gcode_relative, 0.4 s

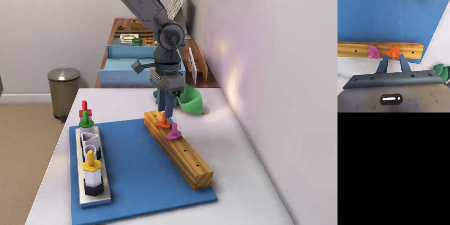R 640 -17 115, -1 0 -100, -29 96 0, 32. Base. Camera 427 -801 552, 24 84 -48, 97 -26 3

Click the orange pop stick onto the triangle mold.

G91 G1 X0.3 Y0.0 Z-29.0
